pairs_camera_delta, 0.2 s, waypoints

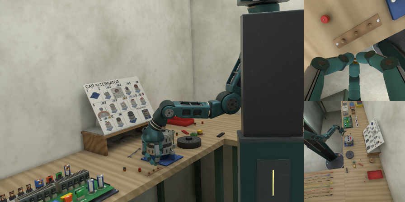R 12 264 1302, 6 98 18, 98 -3 -20, 5, tips 0 -9 152, 10 6 152, -10 6 152. Base. Camera 552, -6 -98 -18

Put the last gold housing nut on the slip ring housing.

position x=-1 y=+1 z=+0 rotation rx=+0.0 ry=-0.5 rz=-0.1 grip=-5 thumb thumb_x=+0 thumb_y=+9 thumb_z=-4 index index_x=-11 index_y=-6 index_z=-6 middle middle_x=+11 middle_y=-7 middle_z=-6 | base forward=+54 left=+3 turn_left=+6.7
